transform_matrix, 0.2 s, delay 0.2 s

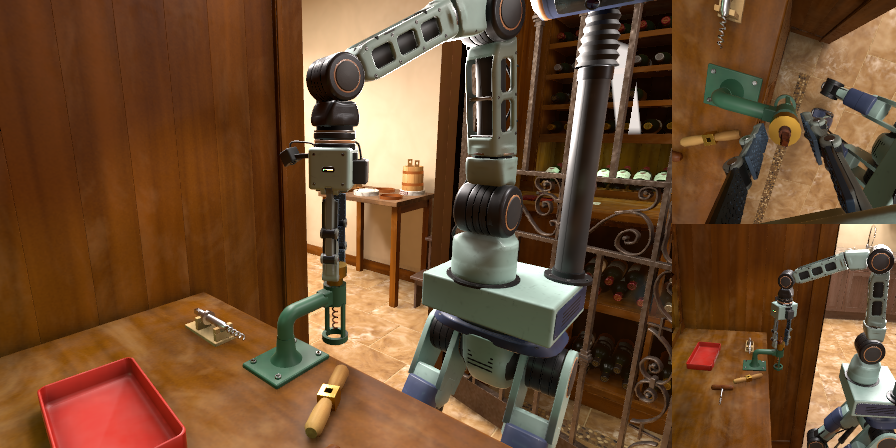R 393 -86 134, 1 0 -100, -83 -56 -1, 48. Base. Camera 821 349 338, -69 -69 -23, -71 71 0
matrix: 0.561 -0.828 0.010 0.393 -0.828 -0.561 -0.002 -0.086 0.007 -0.007 -1.000 0.134; gripper: 0.048
base: 0.000 0.000 0.000

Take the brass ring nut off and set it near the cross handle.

matrix: -0.297 -0.955 0.010 0.392 -0.955 0.297 0.003 -0.086 -0.006 -0.009 -1.000 0.134
